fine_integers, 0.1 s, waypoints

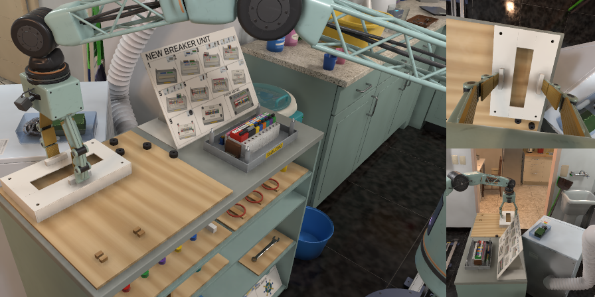R 897 659 900, 0 0 -100, 100 0 0, 121. Base. Camera 84 1038 1511, 52 -65 -55, -75 -65 6
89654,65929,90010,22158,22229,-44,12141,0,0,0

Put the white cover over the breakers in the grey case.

89653,65934,90005,22312,22118,49,10499,-1,-56,-1
